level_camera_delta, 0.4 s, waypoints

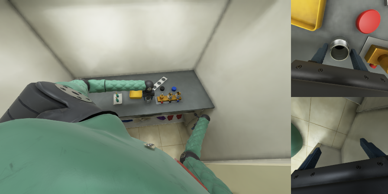R 571 1101 352, 0 100 0, 78 0 62, 110. L 26 830 541, 0 100 0, 99 0 12, 63. Base. Head 34 55. Camera 1678, 0 83 56, 100 0 0

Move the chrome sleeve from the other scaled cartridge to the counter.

R500500500 L500480501500500500503
